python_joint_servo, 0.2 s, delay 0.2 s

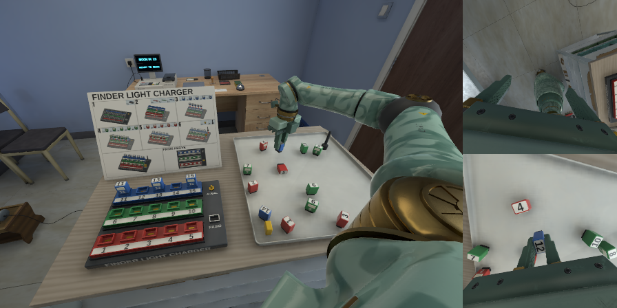R joints 100 85 -95 83 -121 101 -21, 427 -586 67, 1 1 -100, -21 -98 -1, 19. L joints -10 108 37 119 153 -118 98, 380 376 232, 0 0 -100, 34 -94 0, 110. Torso joints 284. Base. Head -44 39. Camera 150 -60 471, 56 -54 -62, -69 -72 0
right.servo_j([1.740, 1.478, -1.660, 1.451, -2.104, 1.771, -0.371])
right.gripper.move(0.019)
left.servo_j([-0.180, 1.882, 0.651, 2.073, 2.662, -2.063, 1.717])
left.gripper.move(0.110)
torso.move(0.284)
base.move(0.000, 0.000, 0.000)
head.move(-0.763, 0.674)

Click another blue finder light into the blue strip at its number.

right.servo_j([1.896, 1.354, -1.745, 1.640, -2.124, 1.863, -0.314])
right.gripper.move(0.000)
left.servo_j([-0.176, 1.880, 0.650, 2.074, 2.664, -2.066, 1.719])
